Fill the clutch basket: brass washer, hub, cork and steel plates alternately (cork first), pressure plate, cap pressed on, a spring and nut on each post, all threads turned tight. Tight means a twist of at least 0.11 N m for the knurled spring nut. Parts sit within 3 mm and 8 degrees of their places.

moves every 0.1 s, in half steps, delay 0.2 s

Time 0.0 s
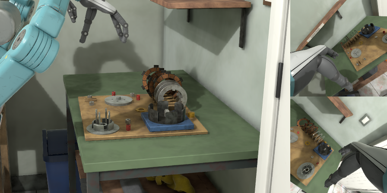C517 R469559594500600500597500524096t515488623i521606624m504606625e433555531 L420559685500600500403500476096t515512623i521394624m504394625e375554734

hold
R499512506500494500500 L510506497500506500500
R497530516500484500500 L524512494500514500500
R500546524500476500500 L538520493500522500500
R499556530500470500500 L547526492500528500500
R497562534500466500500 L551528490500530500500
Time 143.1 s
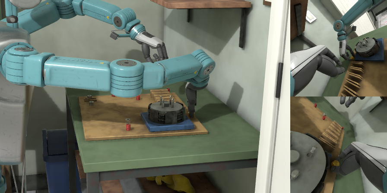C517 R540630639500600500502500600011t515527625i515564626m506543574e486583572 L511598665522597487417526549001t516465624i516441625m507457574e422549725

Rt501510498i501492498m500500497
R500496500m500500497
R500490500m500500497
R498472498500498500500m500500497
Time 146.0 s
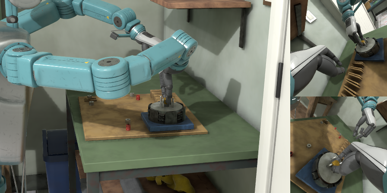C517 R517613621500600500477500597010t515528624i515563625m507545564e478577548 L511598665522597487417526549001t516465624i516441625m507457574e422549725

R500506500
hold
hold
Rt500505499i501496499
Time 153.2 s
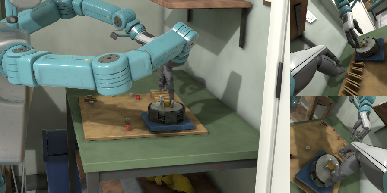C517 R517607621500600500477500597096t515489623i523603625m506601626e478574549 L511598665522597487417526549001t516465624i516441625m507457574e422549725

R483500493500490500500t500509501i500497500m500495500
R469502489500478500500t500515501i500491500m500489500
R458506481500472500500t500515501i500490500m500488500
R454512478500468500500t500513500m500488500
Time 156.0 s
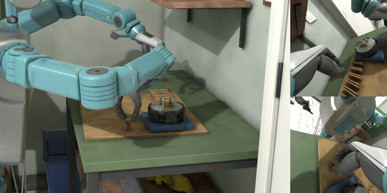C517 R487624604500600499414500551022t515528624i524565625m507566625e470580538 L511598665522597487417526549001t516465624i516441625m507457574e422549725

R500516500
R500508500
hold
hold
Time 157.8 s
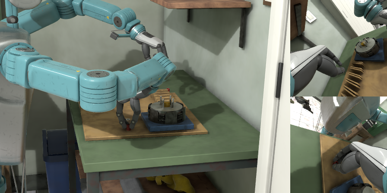C517 R487629604500600499414500551007t515535624i524556625m506558625e470582538 L511598665522597487417526549001t516465624i516441625m507457574e422549725

R500492500
R504478502500502500500
R513458507500504500500t500505499
R525444516500508500500
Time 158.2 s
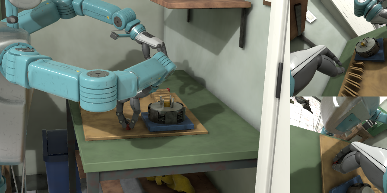C517 R487628604500600499414500551007t515535624i524556625m506557625e470582538 L511598665522597487417526549001t516465624i516441625m507457574e422549725

R540438527500514500500
R553440536500516500500e532476545
R562444541500516500500i499497499
R568452542500516500500
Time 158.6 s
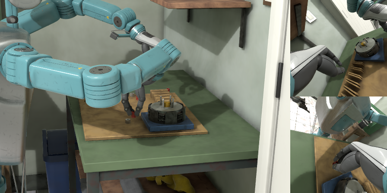C517 R492617607500600499418500557007t515535624i524556625m506557625e473580542 L511598665522597487417526549001t516465624i516441625m507457574e422549725

R572460544500516500500t500506498
R572466548500516498500
R574476548500516498500
R564488541500514498500e517480565
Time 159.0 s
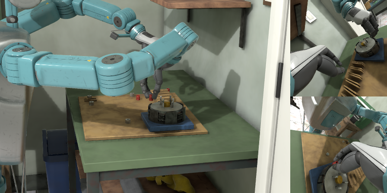C517 R507606616499600500425499566007t515535624i524556625m506557625e481575555 L511598665522597487417526549001t516465624i516441625m507457574e422549725

R542502527500510498500
R521508512500506498500
R508506503
hold
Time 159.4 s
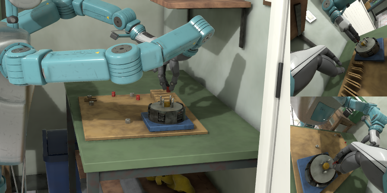C517 R520603625499600500432500573007t514536624i524556625m506558625e485572569 L511598665522597487417526549001t516465624i516441625m507457574e422549725

hold
hold
hold
R500508500
R500518500
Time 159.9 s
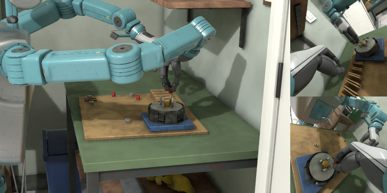C517 R521604625500600500433500574007t514536624i524556625m506558625e486572570 L511598665522597487417526549001t516465624i516441625m507457574e422549725

R500522500
R500524500502500500500
R500528502
R500530500
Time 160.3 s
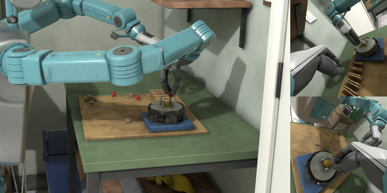C517 R521608625500600500433500574007t514536624i524556625m506558625e486573569 L511598665522597487417526549001t516465624i516441625m507457574e422549725

R500524500
R500516500
R500508500
hold
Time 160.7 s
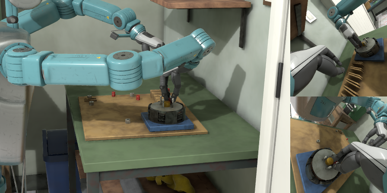C517 R521613625500600500433499574007t514536624i524556625m506558625e485576568 L511598665522597487417526549001t516465624i516441625m507457574e422549725

hold
hold
Rt501503500i500498500m500499500 L488488519500496502500
Rt500499500i500499500m500499500 L473474540500492504500
R498496502i500501500m500501500 L463462561502488504500
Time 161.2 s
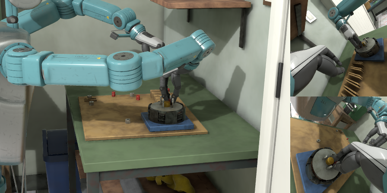C517 R521614625500600500433500574007t514536624i523556625m506558625e485577568 L511598665522597487417526549001t516465624i516441625m507457574e422549725

R498492502t500499500i500502500m500502500 L460458574502484506500e447458541
R498484502t500498500i500503500m500503500 L461454582502482506500e441462543
R496474504500502500500t500497500i500503500m500503500 L463454585502482506500e445472541
R492466519500508500500i500504500m500503500 L467456587502482506500e447480539
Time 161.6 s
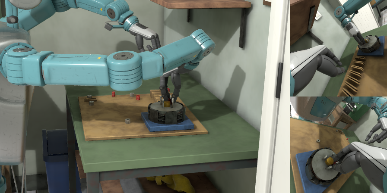C517 R521613625500600500433500574010t514534624i524558625m506559625e485577568 L504591677521597490412523542001t516465624i516441625m507457574e414542733

R483462538500516500500i500504500m500503500 L469458583501484506500e451482532
R471474563500524500500t501499500 L477468560501488506500e464490523
R461490584500530500500 L487480535502492504500
R458508592500534500500 L495492516
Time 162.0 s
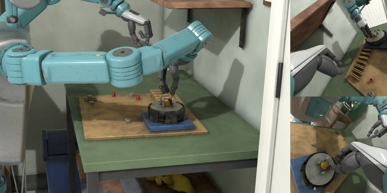C517 R519607630500600500438500578016t514531624i524562625m506562625e485574568 L496581695518598494407519530001t516465624i516441625m507457574e402537741

R456518594500534500500t500499500e503498514
R456524596500534500500e504496520
R456526596502536500500m501500500e504498526
R458530596502536500500e505500536
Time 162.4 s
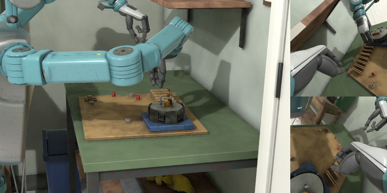C517 R510607649500600499458501591018t515531624i524563625m506564625e486573570 L494579700516599495405517527001t516465624i516441625m507457574e399536743

R456532596502534500500e506496546
R456534596502534500500
R459532590502534500500
R469524567502524500500
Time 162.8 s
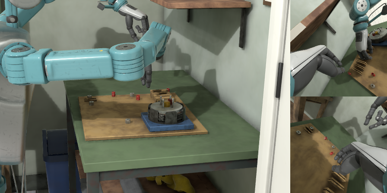C517 R502612667500600499479501598018t515530624i524563625m507564625e487572579 L494579700517599495405517527001t516465624i516441625m507457574e399536743

R481516540500514500500
R493508517500508500500
hold
hold
